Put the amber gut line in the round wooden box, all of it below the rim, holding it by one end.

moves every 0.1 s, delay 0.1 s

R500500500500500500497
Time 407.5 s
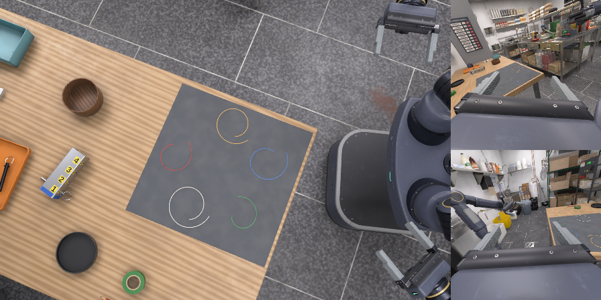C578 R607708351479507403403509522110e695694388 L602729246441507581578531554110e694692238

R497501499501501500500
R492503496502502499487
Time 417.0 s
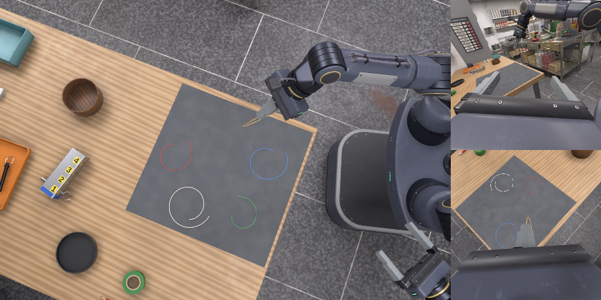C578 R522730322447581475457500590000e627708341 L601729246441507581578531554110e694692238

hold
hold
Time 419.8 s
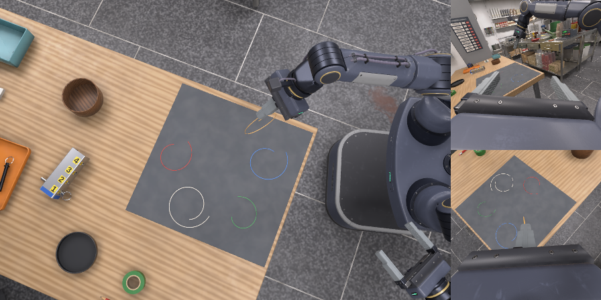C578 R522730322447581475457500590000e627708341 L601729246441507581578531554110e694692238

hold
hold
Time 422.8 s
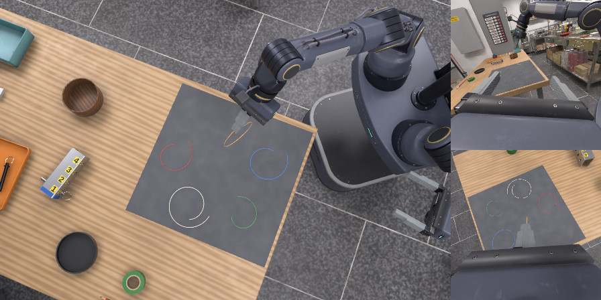C578 R505730311463581455423500563000e590708375 L609729276413507548548531582110e696692313

B525430569
B525430567
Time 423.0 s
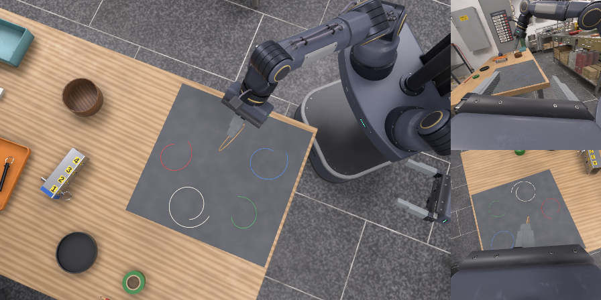C578 R503729309466581452418500557000e585708377 L610729282409507541541531586110e694692321

B525429569
B525428570
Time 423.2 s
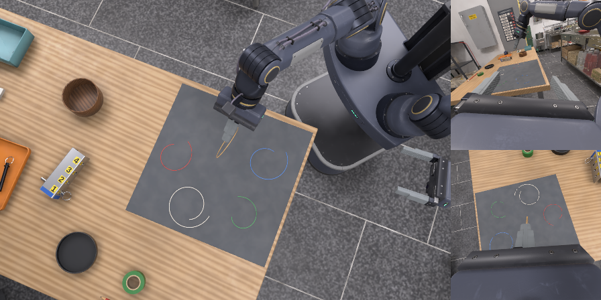C578 R499730304473581448411500546000e569708383 L608729291405507530530531590110e685692345

B525429570
B526428570
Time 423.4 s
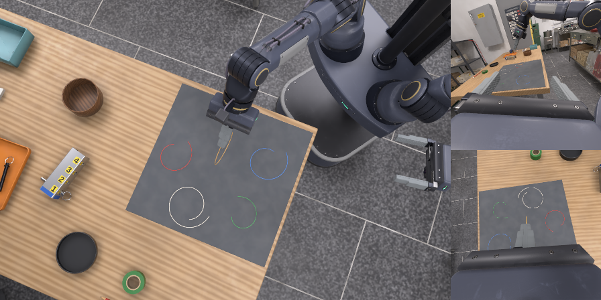C578 R498730302477581446408500540000e564708385 L607729296403507522523531592110e682692352

B525431567
B524432565
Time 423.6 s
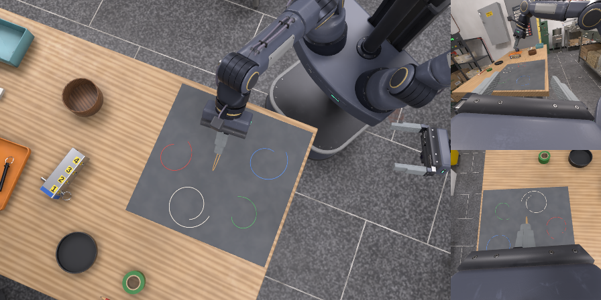C578 R495729296484581444404500527000e547708388 L604729305401507509511531595110e669692373

B523434564
B522436562
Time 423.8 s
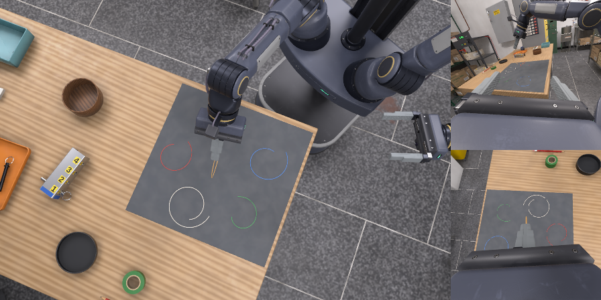C578 R493730292489581443402500518000e537708388 L601729312400507500502531595110e659692385

B521438561
B520442556
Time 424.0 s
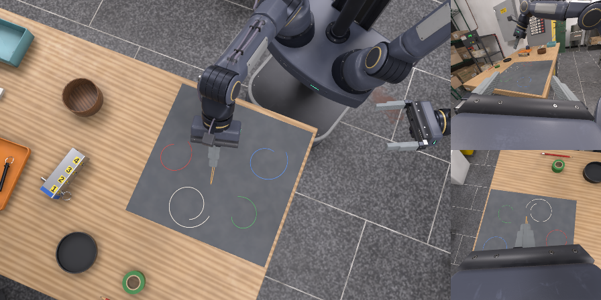C578 R493729289493581442401500511000e531708388 L599729316401507493495531595110e654692391

B519444554
B517450548
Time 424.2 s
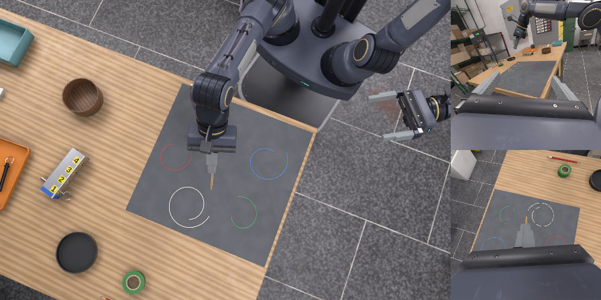C578 R492729285499581442400500502000e522708387 L595729321402507484487531594110e644692401

B515453546
B514457542
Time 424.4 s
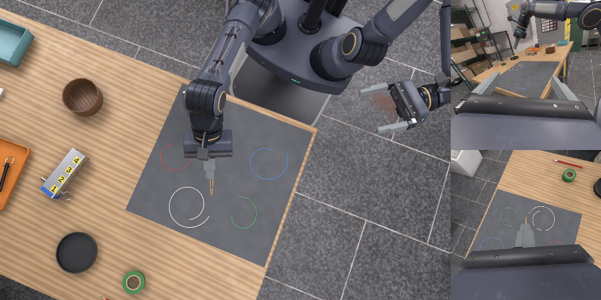C578 R491730282503581442400500495000e514708386 L592729325403507477480531593110e635692408

B512463536
B511467532
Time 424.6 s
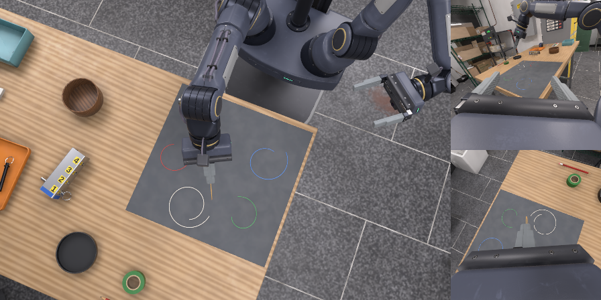C578 R491729279507581442401500488000e505708383 L588729330405507470473531591110e623692417

B509472527
B507477521
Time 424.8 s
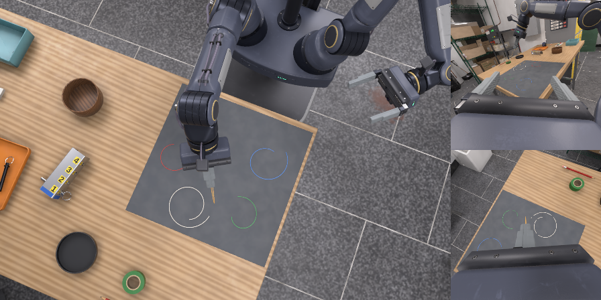C578 R491730277509581442401500484000e502708383 L586729331406507466470531590110e619692419

B505483516
B503488511
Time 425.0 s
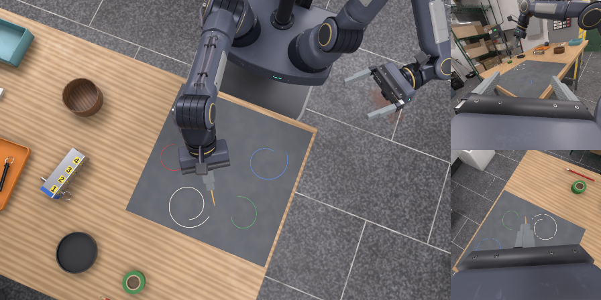C578 R491730275511581443402500481000e499708381 L584729333407507463467531589110e614692421

B502494506
hold
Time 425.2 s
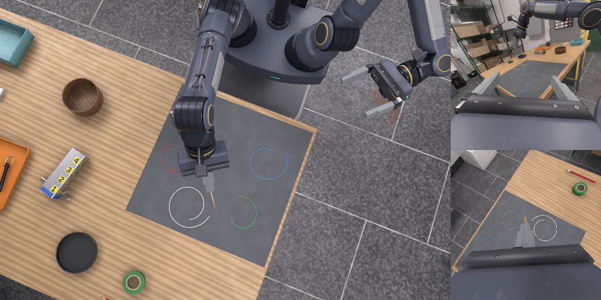C578 R491730274512581443402500479000e497708381 L583729334408507461465531589110e611692423

hold
hold
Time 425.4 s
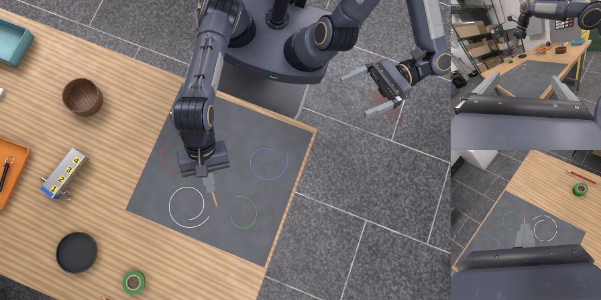C578 R491730274512581443402500479000e497708381 L583729334408507461465531589110e611692423

hold
hold
